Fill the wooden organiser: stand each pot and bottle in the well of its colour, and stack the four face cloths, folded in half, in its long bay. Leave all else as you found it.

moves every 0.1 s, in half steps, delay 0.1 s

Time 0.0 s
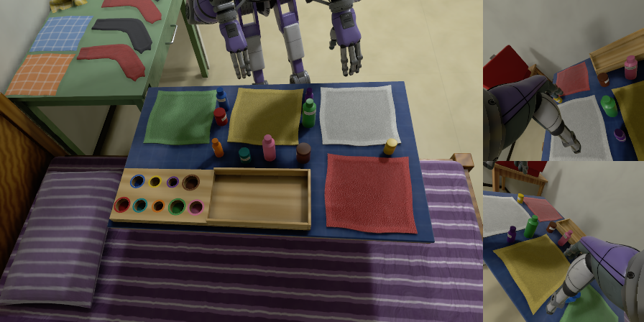C559 R473702462500600500526500403096t515488623i521606624m504606625r487607622e432700533 L549689441500600500474500597096t515512623i521394624m504394625r487393622e581678518

hold
B504500500
B514501500
B527502500
B540504500
B549504500
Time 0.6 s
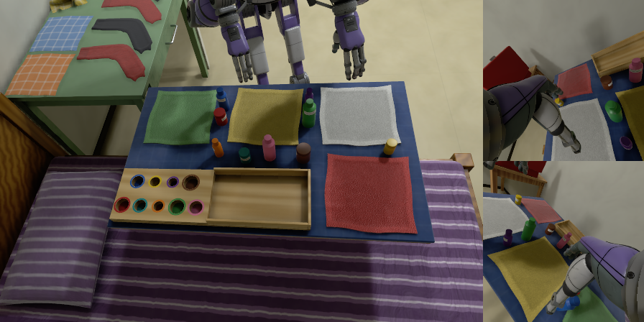C559 R476702455500600500526500403096t515488623i521606624m504606625r487607622e434700527 L551689434500600500474500597096t515512623i521394624m504394625r487393622e583678513

B556505500
B560505500
B562505500
B558505500
B552505500
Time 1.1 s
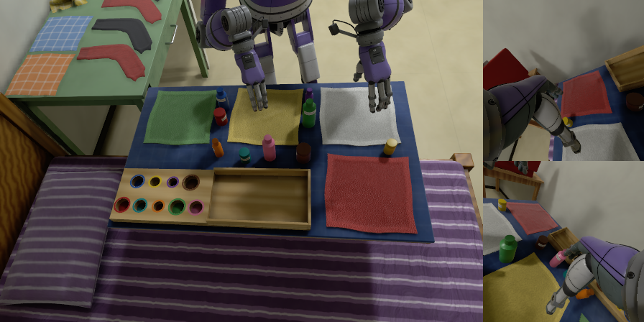C559 R487702424500600500526500403096t515488623i521606624m504606625r487607622e444700498 L562690403500600500474500597096t515512623i521394624m504394625r487393622e593678484

B543504500
B533502500
B522501500
hold
hold
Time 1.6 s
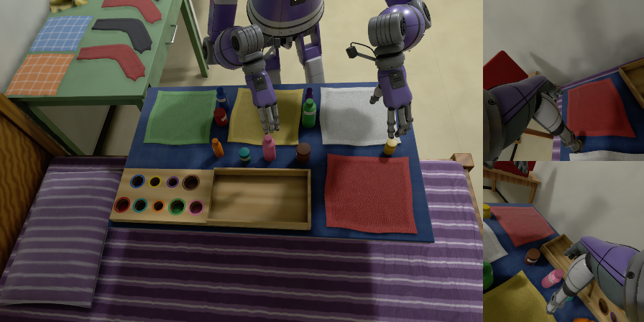C559 R494703405500600500526500403096t515488623i521606624m504606625r487607622e452700477 L569690384500600500474500597096t515512623i521394624m504394625r487393622e601678463

hold
hold
hold
hold
hold
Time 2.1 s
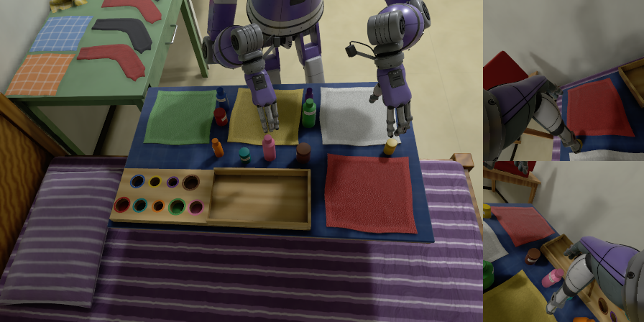C559 R493702406500600500526500403096t515488623i521606624m504606625r487607622e452700477 L569690385500600500474500597096t515512623i521394624m504394625r487393622e601678463

hold
hold
Ri501500500r500492501
Ri502500500m501500500r500462496
Rm502500500r502438471
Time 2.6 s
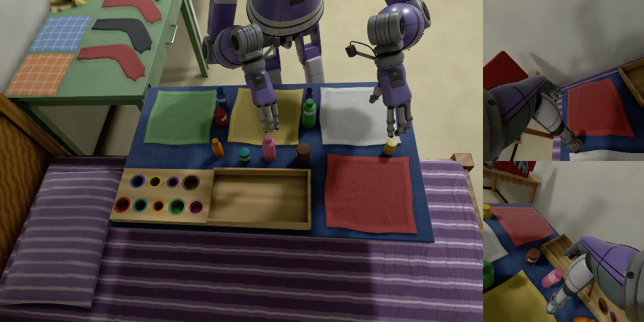C559 R493702406500600500526500403096t515488623i522605624m504606625r487601622e452700477 L569689385500600500474500597096t515512623i521394624m504394625r487393622e601678463

Ri502500500m502500500r502448450
Rr503475455
Rr501496474
Rr500500491
Rr500500496
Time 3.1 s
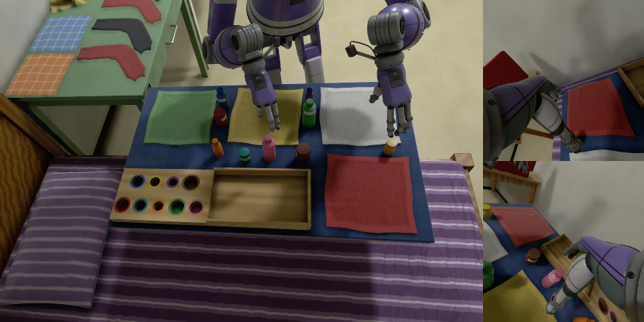C559 R493702406500600500526500403096t515488623i524605624m506606625r490540569e452700477 L569689385500600500474500597096t515512623i521394624m504394625r487393622e601678463

R503500500t500505501i500491501m500494500 L502500501
R508500499500498500500t500511501i500486501m500489500r500500499 L505500506
R520500497500496500500t500511501i500487500m500488500 L512500511500498500500
R532500496500494500500t500513500i500489500m500488500 L519500518500496500500
R545500496500490500500t500512500i500495500m500488500 L527498527500496500500
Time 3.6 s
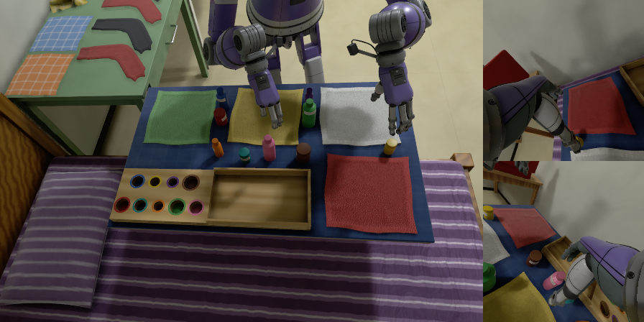C559 R496702406500600500528500404078t515499624i524590625m506594625r490540566e453700476 L570689387500600500473500596096t515512623i521394624m504394625r487393622e602678464

R561500494500488500500t500506500i500495500m500495500 L537498534500494500500
R572500493500486500500t500501500i500499500 L542498540500492500500
R577500492500484500500t500506500i500496500m500498500r500500499 L546500546500492500500
R580500491500482500500t500502500i500499500r500501500 L548500547500492500500
R584498489498482499500t500504500i500497500e534492456 L551498549503492500500
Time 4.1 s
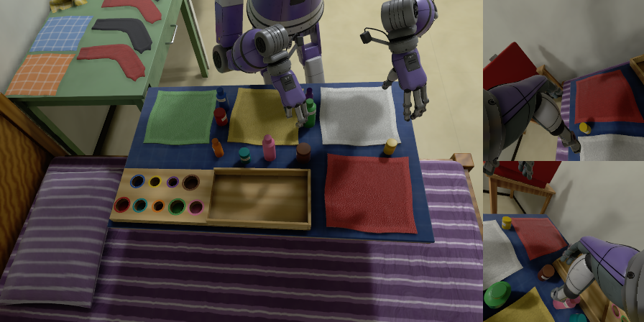C559 R515702404499600500540500409060t515510624i524584625m506586625r490540566e462701467 L582689398500600499467501594096t515512623i521394624m504394625r487393622e609681473

R584498489498484499500t500499500i500501500r500500501e523486450 L550498546503492500500
R581500490501484498500e520482448 L548498547500492500500
R580500491501482498500e526482450 L549498548500492500500
R583500491500482497500e527478448 L551498549502492501500
R586500490500482497500r500500499e524472443 L551500549500492500500
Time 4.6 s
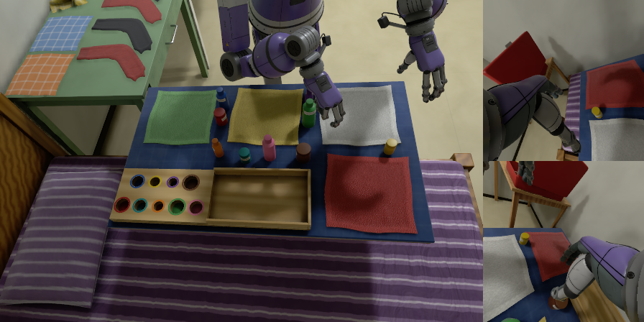C559 R538702401499600500555500417060t515510624i524584625m506584625r490540567e471697454 L595688411500600500460500592096t515512623i521394624m504394625r487393622e618681486

R581500490500482500500e523464440 L549498548501492498500
R581502490500484500500e525462442 L549498548503492500500
R581506490500484497500e526462447 L550498546500492500500
R576516491500484497500e530470462 L549500548500490500500
R571524490501484498500e538480481 L549498548500490500500
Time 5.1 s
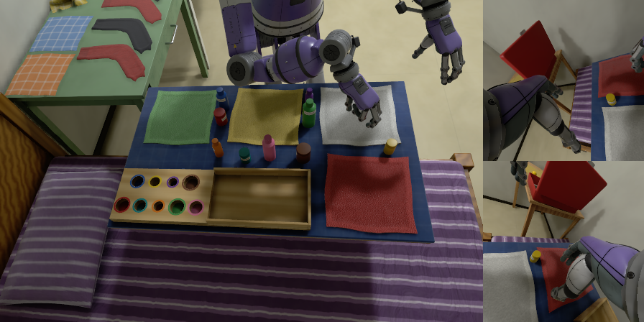C559 R561703398499600500568500426060t515510624i524584625m506584625r490540566e478687438 L609688424500600499453500588096t515512623i521394624m504394625r487393622e626678503

R567534489501486498500e544488494 L549498548500492500500
R565542488500488497500 L549498548500492500500
R560548489500488497500 L548498547503492500500
R554550490500488497500 L546498543503492500500
R544546490500490497500 L540500536500494500500
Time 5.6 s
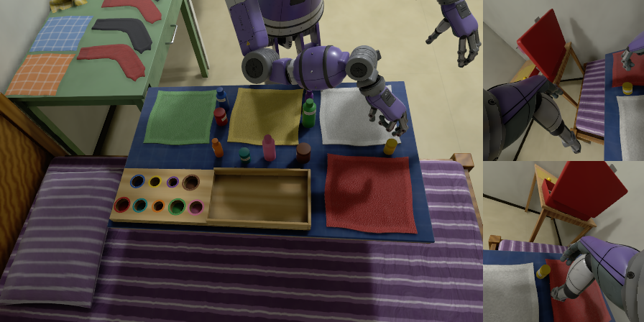C559 R578714395499600500576501436060t515510624i524584625m506584625r490540566e490683435 L623687437500600500446500584096t515512623i521394624m504394625r487393622e630673521

R535538493498494499500 L531500529500496500500
R525528496498496499500 L522500524501496498500
R517516497500496497500e509492494 L514500515
R507510497e501492491 L507500507500498500500
R501504498500500500500
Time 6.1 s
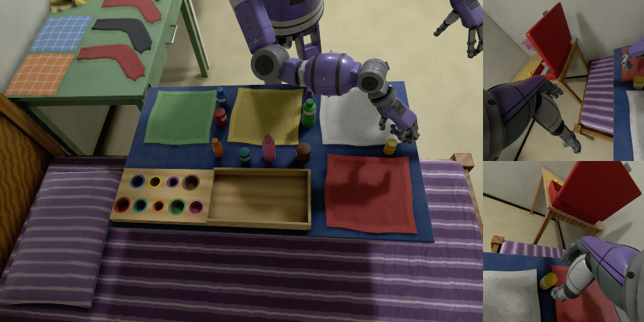C559 R586722393500600500580500440060t515510624i524584625m506584625r490540566e497681435 L630687444500600500443500582096t515512623i521394624m504394625r487393622e628673530

hold
hold
R501502498t500505500i500495500m500495500
R501506498t500508500i500496500m500496500
R500514500t500502500i500498500m500498500
R500520500t500505500i500497500m500497500
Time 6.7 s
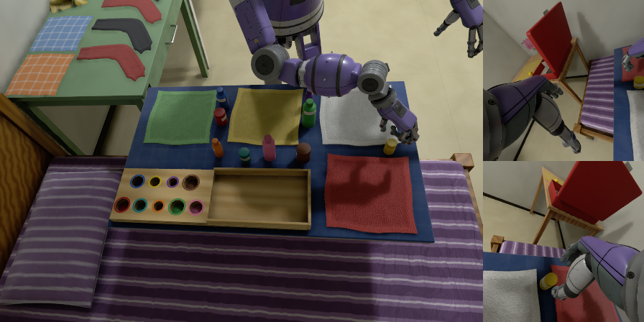C559 R586723393500600500580500440051t515515624i524581625m506581625r490540566e497681435 L630687444500600500443500582096t515512623i521394624m504394625r487393622e628673530

R502528501t500499500i500499500m500499500
R502534501i500499500e498500499
R500536500e496496492
R500534497e500498497
R500530500e502502504
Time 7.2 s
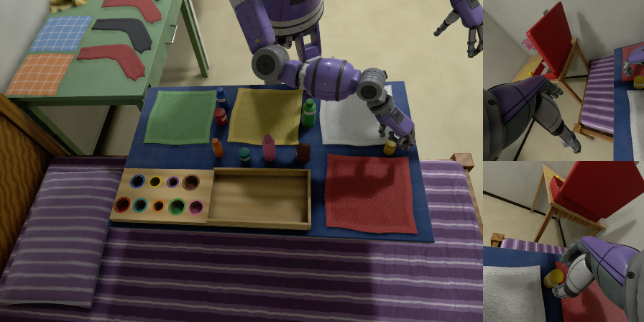C559 R586731393500600500580500440050t515515624i524579625m506580625r490540566e497681435 L630687444500600500443500582096t515512623i521394624m504394625r487393622e628673530

R502524501
R502514501
R500510500e498496496
hold
hold
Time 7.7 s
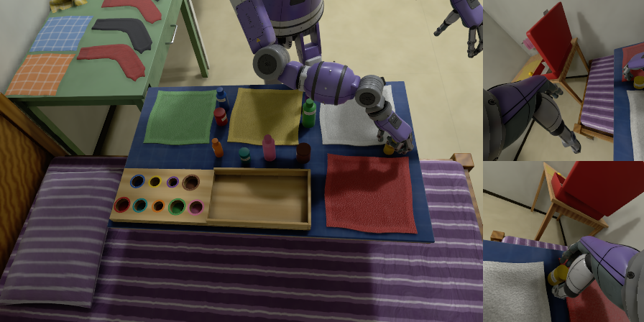C559 R587737393500600500580500440050t515514624i524579625m506580625r490540566e498681436 L630687444500600500443500582096t515512623i521394624m504394625r487393622e628673530

hold
R500504500t500501500m500499500
R500508500t500505500i500497500m500497500
Rt500502500i500498500m500498500
Rt500504500i500495500m500495500
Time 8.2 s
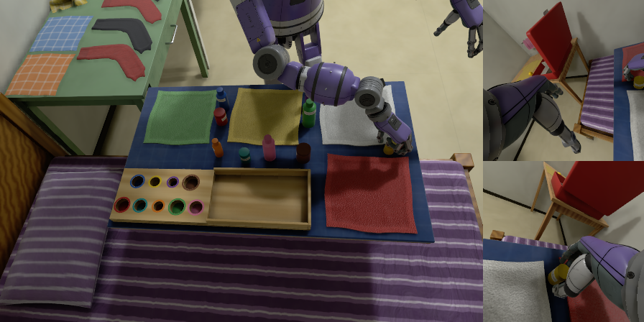C559 R586738393500600500580500440046t515517624i524578625m506578625r490540566e498681436 L630687444500600500443500582096t515512623i521394624m504394625r487393622e628673530

Rt500504500i500495500m500495500
Ri500495500m500495500
Rt500504500i500495500m500495500
Rt500504500i500495500m500495500
Rt500504500i500495500m500495500
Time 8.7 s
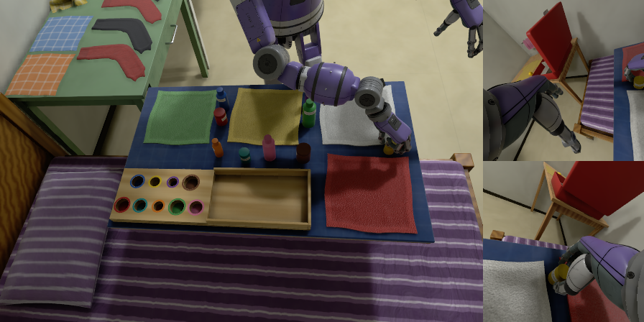C559 R586738393500600500580500440032t515523625i524570625m506570625r490540566e498681436 L630687444500600500443500582096t515512623i521394624m504394625r487393622e628673530

Rt500504500i500495500m500495500
Rt500505500i500494500m500495500
Rt499500500i500499500m500495500
Rt500505499i499497499m500498499
Rt501512497i499494498m500496498r500500498
Rt502518495i499492498m500494497r500500497
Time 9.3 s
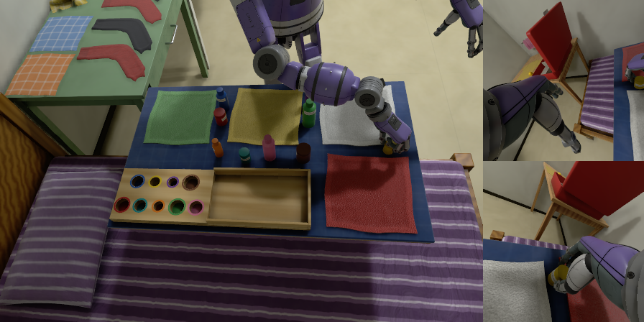C559 R587738393500600500580500440027t515524625i524566626m506565626r490540566e498681436 L630687444500600500443500582096t515512623i521394624m504394625r487393622e628673530

Rr500500497
Ri499491498m500493497r500500497
Rt501516496r500500497
Ri498490497m500492497r500500497
hold
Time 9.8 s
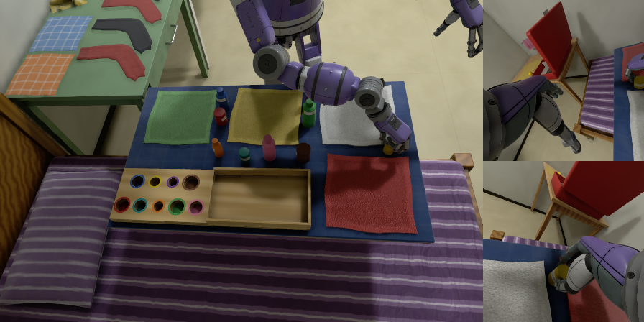C559 R586738393500600500580500440024t515526624i525566626m506565625r490540561e498681436 L630687444500600500443500582096t515512623i521394624m504394625r487393622e628673530

Rt501517496r500501497
hold
Rt502518495r500501498
R500494500r500501498
R500486500
R500472500
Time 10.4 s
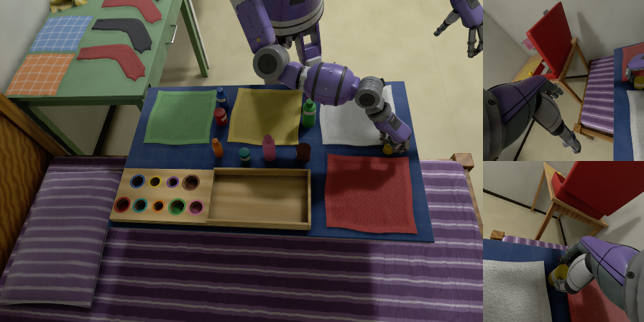C559 R587737393500600500580500440024t515526624i524566626m506564625r490542556e498681435 L630687444500600500443500582096t515512623i521394624m504394625r487393622e628673530

R500460500
R498448499
R497436498
R488434496500502500500
R476438495500504500500
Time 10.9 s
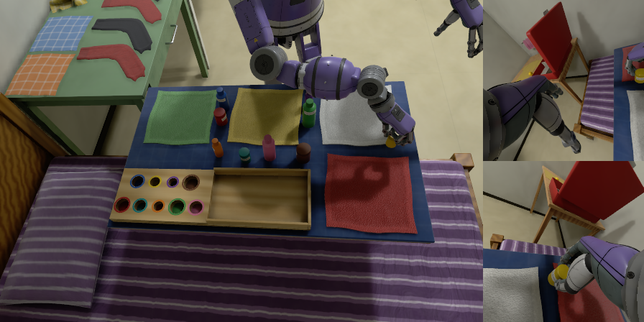C559 R586725392500600500580500440024t515526624i524566626m506564625r490542556e496679433 L630687444500600500443500582096t515512623i521394624m504394625r487393622e628673530

R457452491502508501500
R442462488502510501500e450498484
R432476485500512500500e439502488
R423482484500514500500
R417486482502514501500
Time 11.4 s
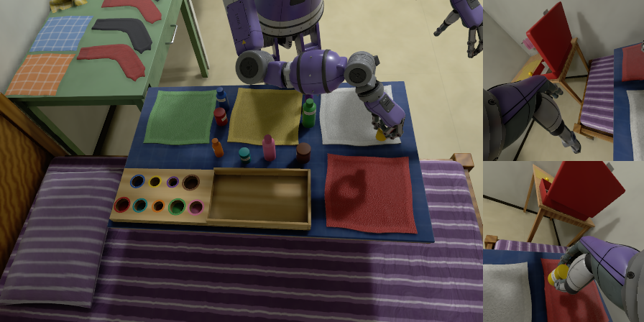C559 R571712389500600499574499432024t515526624i524566626m506564625r490542556e481679429 L630687444500600500443500582096t515512623i521394624m504394625r487393622e628673530

R420488482502514501500
R418486480500514500500
R417486482500514500500
R418486483500514500500
R418486483502514501500
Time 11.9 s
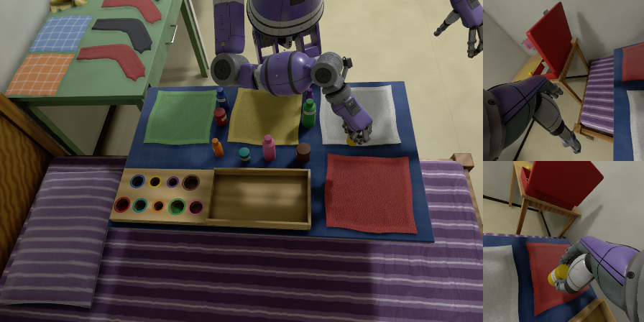C559 R548708385501600499564499423024t515526624i524566626m506564625r490542556e463679431 L630687444500600500443500582096t515512623i521394624m504394625r487393622e628673530

R420488482502514501500
R420490482502516501500e439486510
R418492483500518500500e440486511
R418496483500520500500e442488515
R417502482502522501500
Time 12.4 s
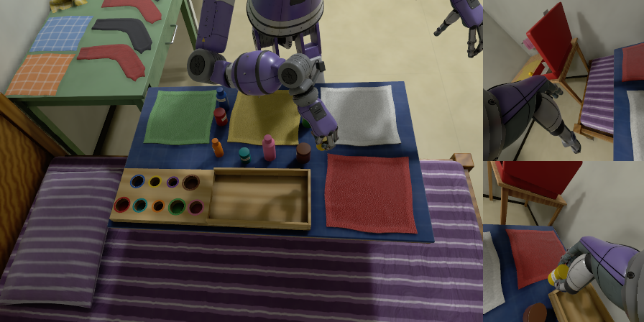C559 R526705380501600500551499414024t515526624i524566626m506564625r490542556e446676434 L630687444500600500443500582096t515512623i521394624m504394625r487393622e628673530

R418502480500522500500
R417504482500522500500
R417504482500524500500
R420504482500524503500
R417504482500524503500
